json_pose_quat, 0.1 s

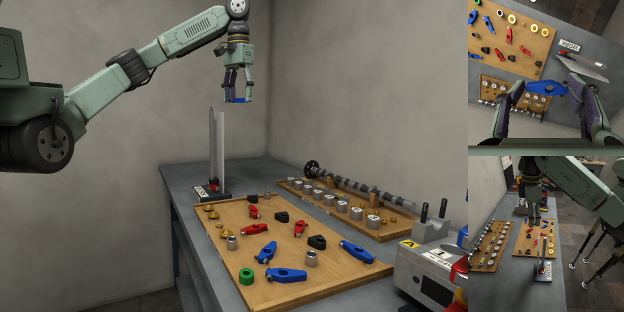R 736 -75 346, 1 -1 -100, 14 99 -1, 76. Base. Camera 138 -583 327, 73 65 -21, 66 -75 0
{"arm": {"position": [0.736, -0.075, 0.346], "rotation": [0.005, 0.072, 0.997, -0.004], "gripper": 0.076}, "base": [0.000, 0.000, 0.000]}

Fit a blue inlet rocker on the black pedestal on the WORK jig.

{"arm": {"position": [0.723, -0.017, 0.344], "rotation": [0.001, 0.133, 0.991, -0.001], "gripper": 0.072}}
